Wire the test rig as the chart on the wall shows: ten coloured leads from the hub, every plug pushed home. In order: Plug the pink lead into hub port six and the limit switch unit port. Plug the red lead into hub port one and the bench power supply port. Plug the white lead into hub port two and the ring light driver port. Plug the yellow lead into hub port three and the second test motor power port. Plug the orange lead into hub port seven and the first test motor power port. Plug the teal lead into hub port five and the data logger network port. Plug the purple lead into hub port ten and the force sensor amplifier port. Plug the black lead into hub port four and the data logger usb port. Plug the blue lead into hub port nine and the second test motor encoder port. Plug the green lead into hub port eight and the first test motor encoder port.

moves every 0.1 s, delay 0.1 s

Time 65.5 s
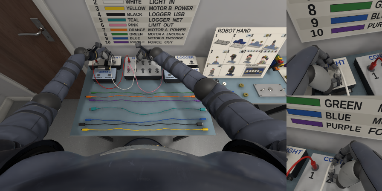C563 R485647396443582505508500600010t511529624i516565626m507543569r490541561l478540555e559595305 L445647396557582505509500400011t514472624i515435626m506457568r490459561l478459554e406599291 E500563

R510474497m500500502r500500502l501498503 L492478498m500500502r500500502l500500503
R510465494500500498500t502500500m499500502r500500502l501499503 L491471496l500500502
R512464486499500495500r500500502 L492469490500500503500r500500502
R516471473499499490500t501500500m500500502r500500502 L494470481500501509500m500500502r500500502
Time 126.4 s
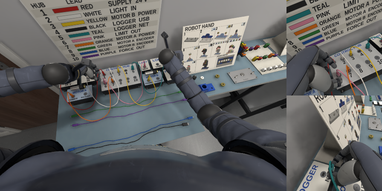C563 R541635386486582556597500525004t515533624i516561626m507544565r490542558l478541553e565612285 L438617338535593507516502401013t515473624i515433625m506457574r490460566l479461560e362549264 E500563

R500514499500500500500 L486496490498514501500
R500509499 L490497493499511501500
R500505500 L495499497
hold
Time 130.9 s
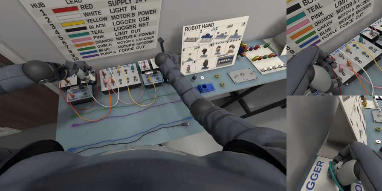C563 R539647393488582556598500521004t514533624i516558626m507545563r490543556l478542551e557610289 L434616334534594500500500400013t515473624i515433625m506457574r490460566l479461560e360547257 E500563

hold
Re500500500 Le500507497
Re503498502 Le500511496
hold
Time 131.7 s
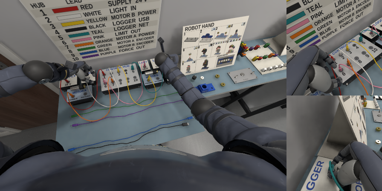C563 R539647394488582556598500521003t514533624i516558626m507545563r490543556l478542551e558610290 L434615334534594500501500400013t515473624i515433625m506457574r490460566l479461560e360553255 E500563

Le501510497
Le501510497
Le501511496
Le501511496
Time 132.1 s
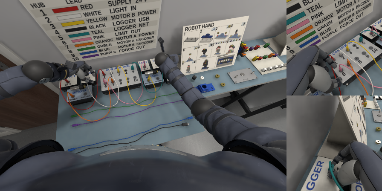C563 R539647394488582556598500521003t514533624i516558626m507545563r490543556l478542551e558610290 L434616334534594500500500400013t515473624i515433625m506457574r490460566l479461560e360558253 E500563

Le502513496
Le502514496
Le503515496
Le504518495
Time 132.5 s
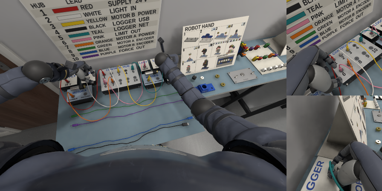C563 R539647394488582556598500521003t514533624i516558626m507545563r490543556l478542551e558610290 L434616334534594500500500400013t515473624i515433625m506457574r490460566l479461560e361563251 E500563

Le505521494
Le506523494
Le508527493
Le511532492
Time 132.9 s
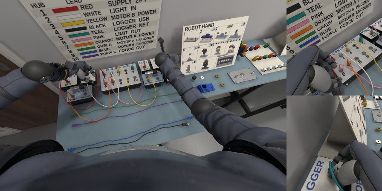C563 R539647394488582556598500521003t514533624i516558626m507545563r490543556l478542551e558610290 L434616334535594500500500400013t515473624i515433625m506457574r490460566l479461560e364573248 E500563

Le515535493
Le519538494
Le522540494
Le526540496
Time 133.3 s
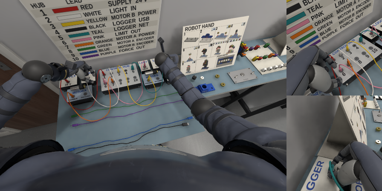C563 R539647394488582556598500521003t514533624i516558626m507545563r490543556l478542551e558610290 L434616334535594500501500400013t515473624i515433625m506457574r490460566l479461560e371589245 E500563

Le530540497
Le534539499
Le536536501
Le528525502
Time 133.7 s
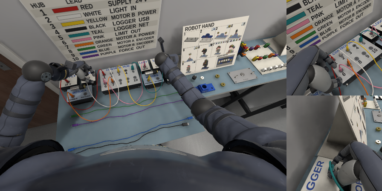C563 R539647394488582556598500521003t514533624i516558626m507545563r490543556l478542551e558610290 L434616334535594500501500400013t515473624i515433625m506457574r490460566l479461560e385606244 E500563

hold
hold
hold
Rt505532486i507468484m500500501
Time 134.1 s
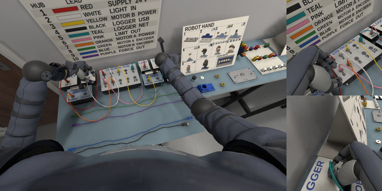C563 R539647394488582556598500521003t514533624i516558626m507545563r490543556l478542551e558610290 L434616334534594500500500400013t515473624i515433625m506457574r490460566l479461560e389609245 E500563

Rt503520493i504480491m499500503r500498502l501499502 Lt500496499i500505499m500500499r500500499l500500499
Rt502503499i501498498m500497506r500498506l501498506 Lt500501500i500501500m500500501r500500501l501500500
Rt501494500i499508499m499499509 Lt500496499i500505499m500500499r500500499l500500499
Rt501494500i498509500m500499508r500499504 Lt500502501i500500501m500500501r500500501l500500501
Rt501494500i498508500r500500502 Lt500499500i500502500l500501500
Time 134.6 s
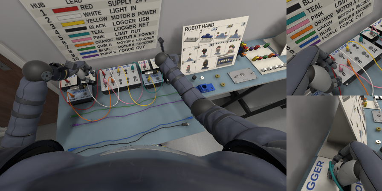C563 R539647394488582556598500521007t514530624i516562625m506543570r490541561l479540556e558610290 L434616334534594500500500400009t515471623i515436625m506457573r490460565l479461559e388609245 E500563

Ri499503500r500500502l500500502 Lt500502501i500499501l500500501
Rt500499500i499500500m500501501r500500502 Lt500499500
R500497498i500499500r500500502l500500502 L499501497500500502500i500499500
R501488494t500501500r500500502 L495504491500499506500t500499500
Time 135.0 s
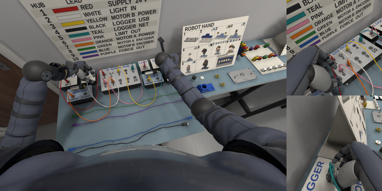C563 R539647394488582556598500521014t515526624i515568625m506543574r490541564l479540558e558610290 L434616334534594500501500400010t515472624i515436626m506457574r490460566l478461560e388608244 E500563

R502478490 L492508486499498510500
R503471487499499499500 L491510482499498513500
R504471487498497496500 L491510481499498514500
R503476489496493493500 L492509484499499512500
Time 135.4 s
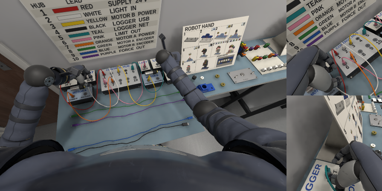C563 R540637389488582555597499522014t515527624i515567625m506544574r490541565l479540559e562611288 L430619328519598500503500400010t515471624i515436625m506457574r490460566l478461560e386606239 E500563

R503482490494490490500 L493507488499499509500
R503488488493489488500e517496501 L493507489499499509500
R504493484492488488500 L494507489499499509500
R505497482492488489500 L495506488499499509500
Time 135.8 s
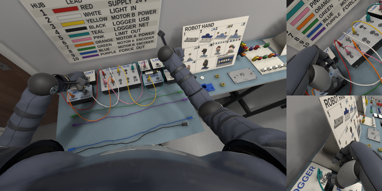C563 R542630384494588546592487537014t515527624i515567625m506544574r490541565l479540559e569610288 L426623322504600499505499400010t515471624i515436625m506457574r490460566l478461560e384605236 E500563

R505500481493489489500 L494506488500498509500
R505501481493489489500 L493507488500498508500
R505502482493489488500 L493507489499499508500
R505503482493489488500 L493507490499499509500
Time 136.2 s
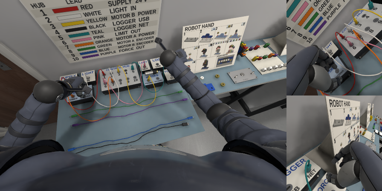C563 R544630375502593536581477554014t515527624i515567625m506544574r490541565l479540559e576610285 L423626317492600499508499400010t515471624i515436625m506457574r490460566l478461560e383604232 E500563

R505504482493489489500 L494507491499499509500
R505503482492489489500 L494507491499499509500
R505503481492489488500 L493508490499499509500
R505504481493488489500e518495495 L493508490500499509500
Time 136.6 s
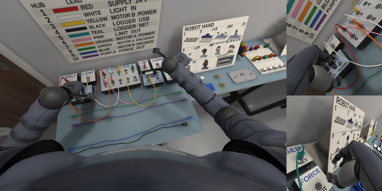C563 R547631367514595527566471569014t515527624i515567625m506544574r490541565l479540559e583609282 L420629313479598497509499400010t515471624i515436625m506457574r490460566l478461560e382603230 E500563

R504505481493488489500e518494495 L493507490500499508500
R505504482493489489500 L493507489499498508500
R505504482493489489500 L493507489499498509500
R505504482493489488500 L494508489499499509500
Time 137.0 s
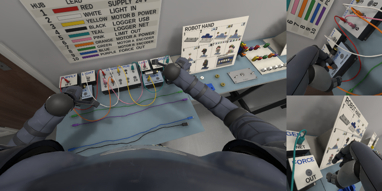C563 R549633359526594521548469582014t515527624i515567625m506544574r490541565l479540559e590607279 L416632309467594496512500401010t515471624i515436625m506457574r490460566l478461560e382602227 E500563

R504504481493489488500 L494508489499499509500
R504504481493489489500 L494508488499499509500
R504505481492489489500 L494508487500499509500
R505506481492489489500 L495508487500499509500
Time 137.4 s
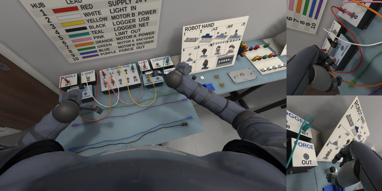C563 R552635350539591517528471592014t515527624i515567625m506544574r490541565l479540559e596605277 L413635304455589494513500401010t515471624i515436625m506457574r490460566l478461560e383601224 E500563

R505506482493489488500 L495508486499498508500
R504507482493489488500e513492497 L494508486499498508500
R504507482493489489500 L494509487499499509500
R505507482493489489500 L494509488499499509500
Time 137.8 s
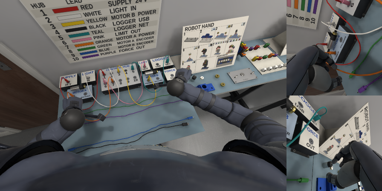C563 R554638342552584515507478597014t515527624i515567625m506544574r490541565l479540559e601602275 L410638298444582492515501401010t515471624i515436625m506457574r490460566l478461560e383601220 E500563

R504508481493489489500 L495509488500499509500
R505509482493489489500 L494509488500499509500
R504510482493489489500 L494509488499499508500
R504511482493490489500 L494509489499499506500
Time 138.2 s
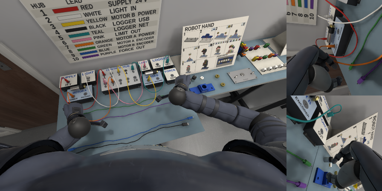C563 R557641335563576517488489599014t515527624i515567625m506544574r490541565l479540559e605600272 L407642293434574491516503401010t515471624i515436625m506457574r490460566l478461560e384601217 E500563

R504511482494492491500 L493509489500499504500
R505510483497495496500 L493508489
R504508486 L494507491
R503504492500500500500
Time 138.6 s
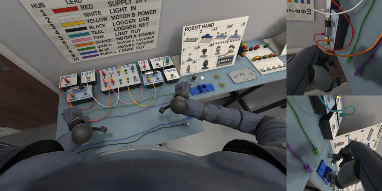C563 R559645327568571519477497597014t515527624i515567625m506544574r490541565l479540559e608600268 L404646288430571490517503402010t515471624i515436625m506457574r490460566l478461560e383599214 E500563

R501501498 L499501499
hold
hold
R499513500501500494500i500499500 L500513500499500506500
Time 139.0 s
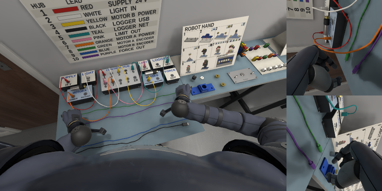C563 R559646326568571518477497597014t515527624i515567625m506544574r490541565l479540559e608600268 L404646287430571490517503402010t515471624i515436625m506457574r490460566l478461560e383598214 E500563

R499526499503501488500t501508498i501492498m500500499r500500499e483514505 L501526499498500512500
R498529499503501488500t500502500i500497500m500499500r500499501 L502528500497500512500
R499525501502500491500t501507498i501493498m500500499r500499500 L502524501498500509500
R500521500t499498501i499502501m500500501r500500501 L501520500499500505500
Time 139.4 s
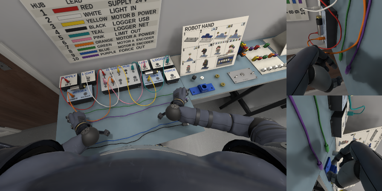C563 R559655326578560520478497597007t515531623i516563625m506543574r490540566l479540559e601605269 L404655287421560488517503401010t515471624i515436625m506457574r490460566l478461560e390606215 E500563

R500516499t500505499i500495499m500500499r500500499l500500499 L500516499e504504503
R500510499500500500500t499496501i499504501m500500501r499500500l500499500 L500510499
R499506500t500497501i500502501 L500505500
Rr500500501 L500502500
